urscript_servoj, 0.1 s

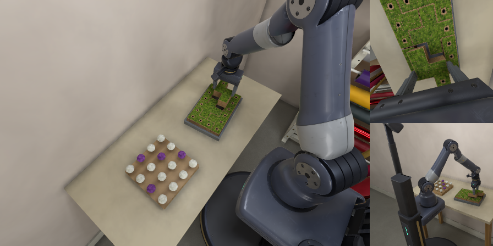R joints 29 46 89 0 44 52, 460 -224 103, 0 0 -100, 99 16 0, 78. Torso joints 540. Base. Camera 228 332 770, 33 -40 -86, -78 -63 -1
servoj([0.5093, 0.8112, 1.5542, -0.0060, 0.7736, 0.9010])
rq_move(74)
set_torso([0.540])
set_base([0.000, 0.000, 0.0000])

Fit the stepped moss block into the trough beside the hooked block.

servoj([0.5021, 0.8246, 1.5569, 0.0022, 0.7525, 0.9285])
rq_move(98)
set_base([0.000, 0.000, 0.0003])
